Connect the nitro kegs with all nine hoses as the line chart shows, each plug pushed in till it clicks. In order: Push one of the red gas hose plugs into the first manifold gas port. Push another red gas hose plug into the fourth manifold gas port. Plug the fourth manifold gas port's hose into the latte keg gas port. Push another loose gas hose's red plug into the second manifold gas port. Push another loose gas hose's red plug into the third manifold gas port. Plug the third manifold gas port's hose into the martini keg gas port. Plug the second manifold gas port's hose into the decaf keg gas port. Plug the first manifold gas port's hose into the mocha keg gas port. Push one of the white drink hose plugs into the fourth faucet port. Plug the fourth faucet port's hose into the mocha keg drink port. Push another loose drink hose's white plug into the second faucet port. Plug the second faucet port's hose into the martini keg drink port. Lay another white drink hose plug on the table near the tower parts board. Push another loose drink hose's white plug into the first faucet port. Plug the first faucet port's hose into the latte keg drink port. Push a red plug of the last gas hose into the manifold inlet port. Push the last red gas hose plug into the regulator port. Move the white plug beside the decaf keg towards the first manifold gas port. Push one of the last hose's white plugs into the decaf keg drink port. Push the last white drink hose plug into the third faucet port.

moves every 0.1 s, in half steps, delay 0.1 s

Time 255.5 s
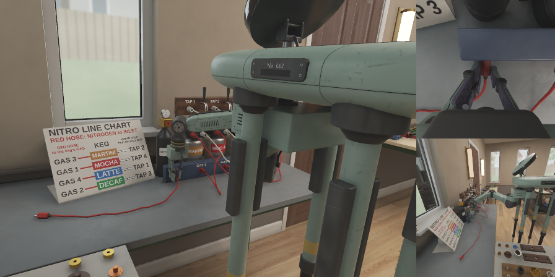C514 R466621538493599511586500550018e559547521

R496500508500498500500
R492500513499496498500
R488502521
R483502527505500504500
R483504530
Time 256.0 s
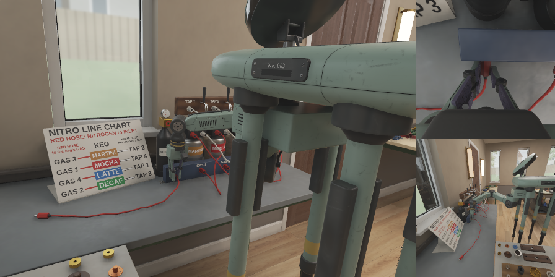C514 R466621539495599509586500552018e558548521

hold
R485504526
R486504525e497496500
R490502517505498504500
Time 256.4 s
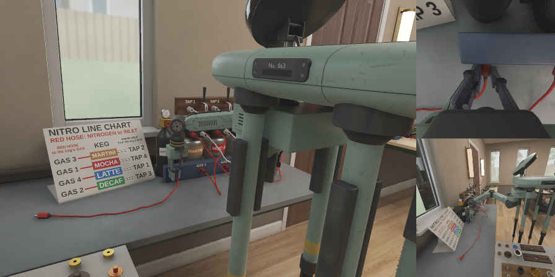C514 R465621539495599509586500551018e557548521

R494500509502498503500
R498500504501500502500
R500498500500500500500
R500498500
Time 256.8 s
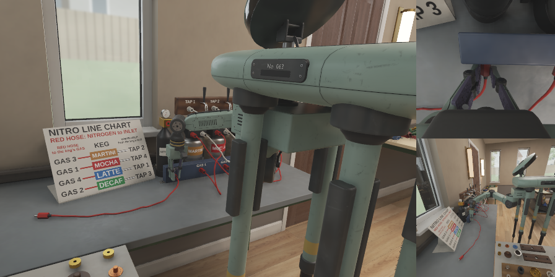C514 R465621539495599509586500552018e557547521

hold
hold
R500500497
R502500496
hold
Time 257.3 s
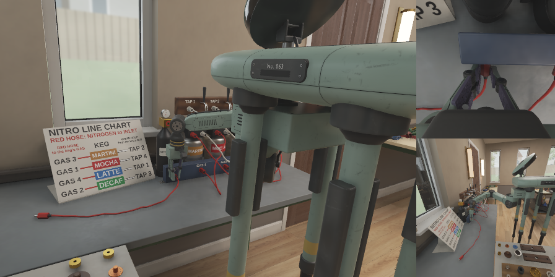C514 R465621539495599509586500551018e557547521

hold
R500500497500500500510
R500498497
R504482495
R506466488
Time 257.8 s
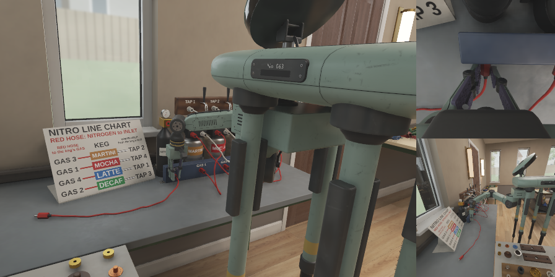C514 R465621539495599509586500551022e557547521

R513454460500496500500e520466487
R513452433500494500500
R475466422500484500500
R429480418500474500500e435490513
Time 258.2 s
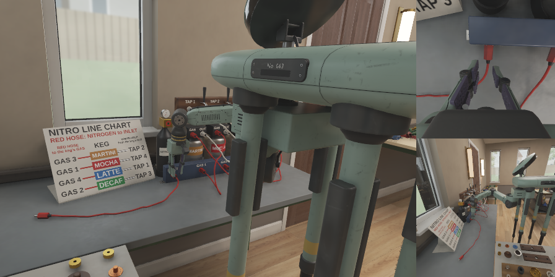C514 R468611529494599509584500554029e559541519

R400492422500468500500e404496519
R395494428500468500500e396498514
R392494428498466501500e390502509
R393494430498466501500e390504502
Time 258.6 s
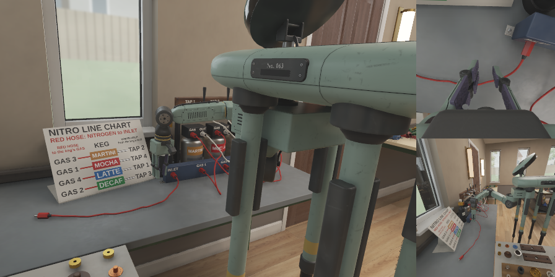C514 R450609514492599508571500570029e543540522

R393494430501468502500e392506495
R392494428501468502500e389508488
R394494431500468503500e393508480
R394492431500468503500e395510473
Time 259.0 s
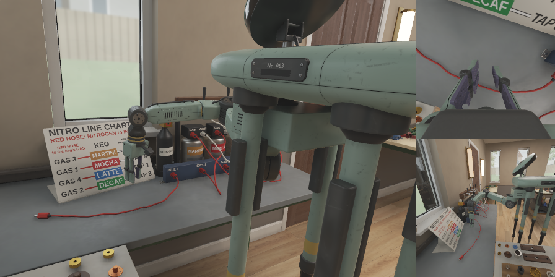C514 R426607499491599506552499586029e519541521

R393492430500466503500e395512466
R393494430501466504500e396510457
R393494430501468504500e398512449
R394492431501468502500e402512441
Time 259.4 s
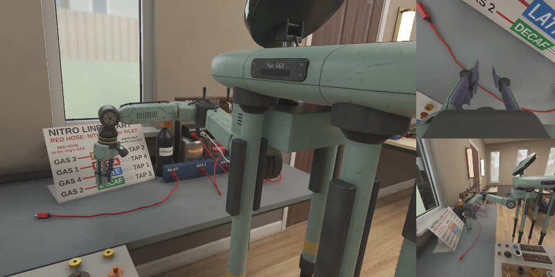C514 R404606484488599503529500596029e496543513

R394494431501468502500e403514433
R392496431500468503500e403518423
R400506435501470504500e415522421
R406518440501472504500e422526418
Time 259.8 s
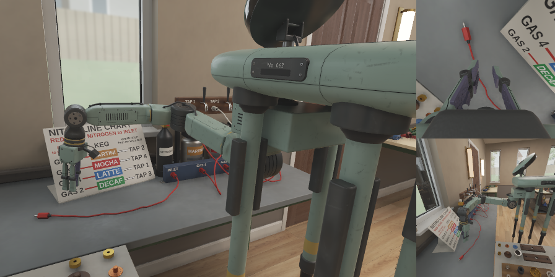C514 R381605468488599500506500600029e474546498

R432538458500478503500e448532439
R461552477500488503500e469532465
R481550491
R492536499501498502500
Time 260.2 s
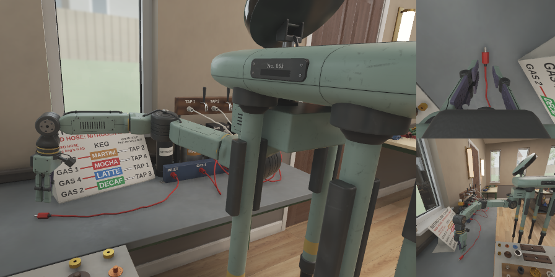C514 R366612458487599498489501599029e461553484

R500520503
R501508502
hold
R500502500
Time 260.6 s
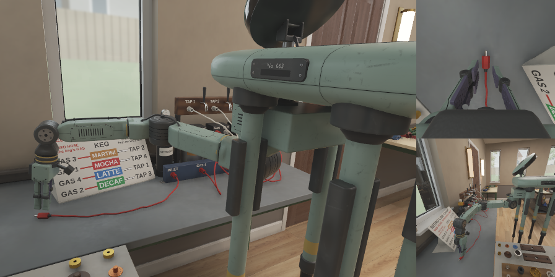C514 R365617458487599498489500599029e460556483

hold
R500500500
R500502500
R500512500
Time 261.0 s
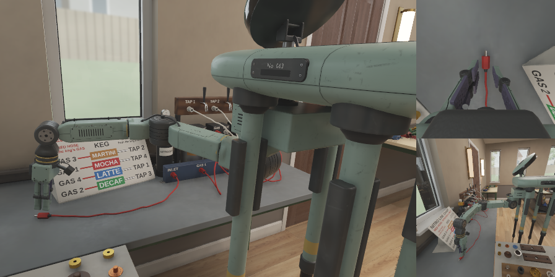C514 R365617458487599498489500599029e460556483

R500524500
R500536500
R500542500
R500536500
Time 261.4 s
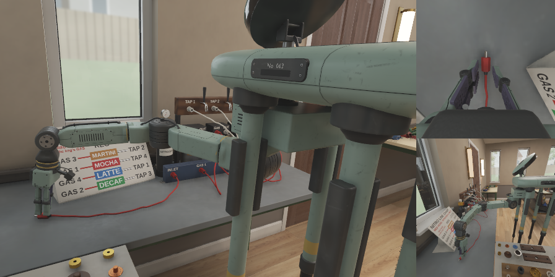C514 R365623458487599498489500599029e460558483

R500526500
R500512500
hold
hold
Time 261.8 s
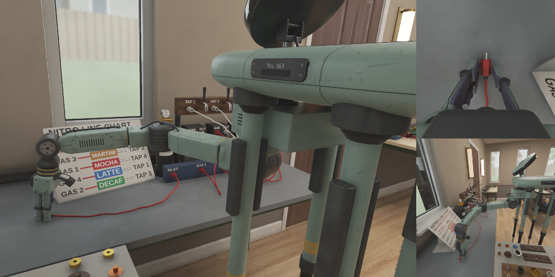C514 R365628458486599498489500599029e460561483

R500502500500500500471
hold
hold
hold
hold
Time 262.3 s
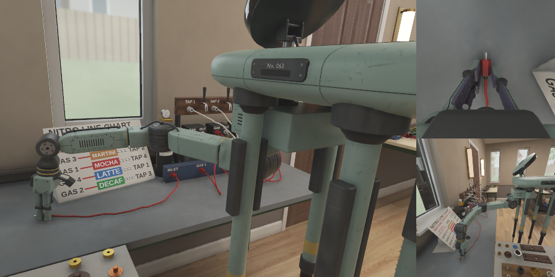C514 R365628458487599498489501599020e460562483

hold
hold
hold
R501492502e500486500
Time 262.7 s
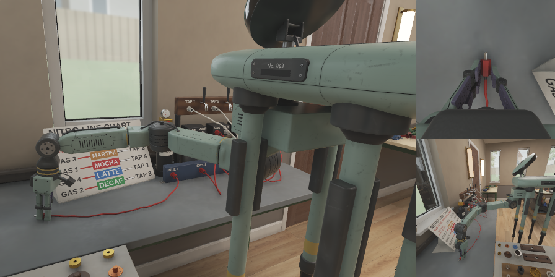C514 R365628458486599498489500599019e460562483

R501476502
R504446502500502500500
R510414507500506500500
R522392516500512500500
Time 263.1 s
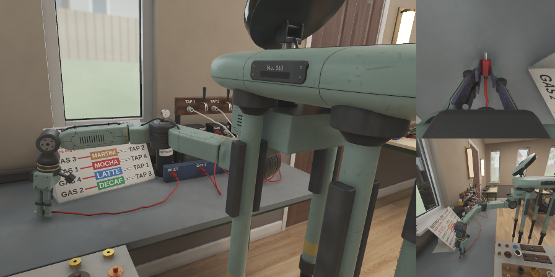C514 R365622458486599498489500599019e461558484

R533386525500520500500e530434527
R541390532500524500500e537432530
R550392538499526498500e544436532
R562402546499526498500e553444538
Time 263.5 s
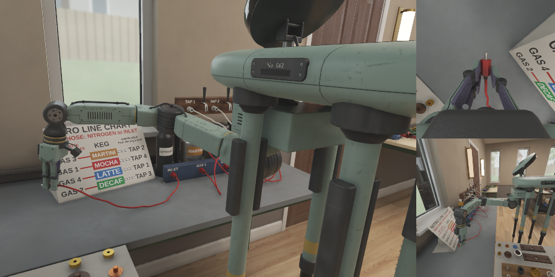C514 R372598463485599501502500600019e467545490

R573414555499528498500e566448546
R585428561499526498500e577452550
R590442565499524498500
R596452569499524498500
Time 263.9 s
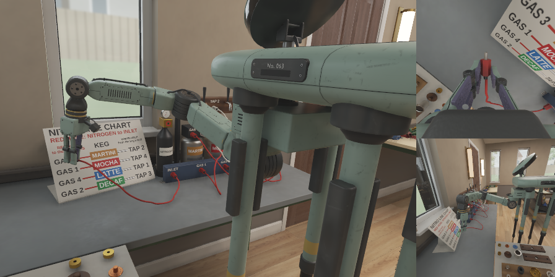C514 R387580474486599503522500598019e481533500

R598462569500522497500e586500553
R601468572500522497500e588504549
R600474575499522498500e595498541
R603476576499522498500e602492534
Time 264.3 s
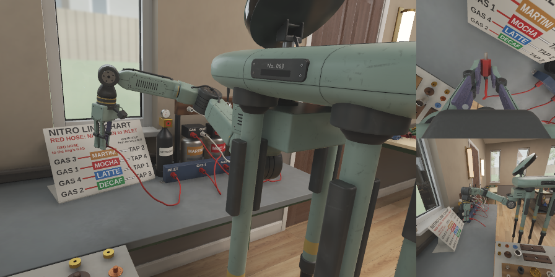C514 R408571489486599506538500593019e501531511

R603476576499520498500e603490526
R602476574499520498500e600492518
R603476576500520497500e600498514
R605476574500520497500e598498507
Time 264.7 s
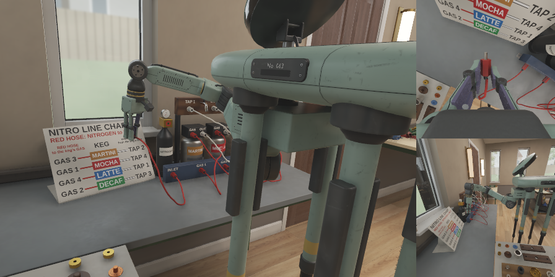C514 R430565505487599507552501586019e523529517

R605478574499520498500e597498500
R603478576499522498500e594500495
R603478576499522498500e587502490
R587486575500528500500e570502491
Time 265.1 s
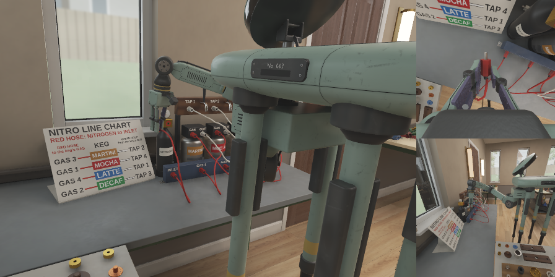C514 R455559523489599509566500575019e549529517

R562506574502540499500e546500491
R529518573500542497500
R493524568500532497500
R475516553500520500500
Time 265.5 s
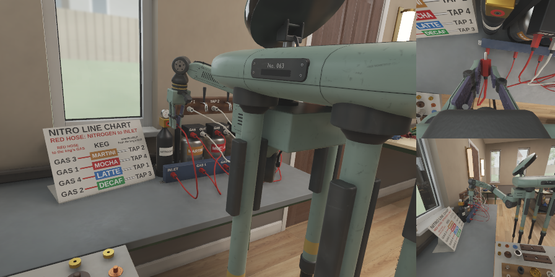C514 R466560537492599511582500558019e555530516

R479508535
R485502521
R491500512
R495500506
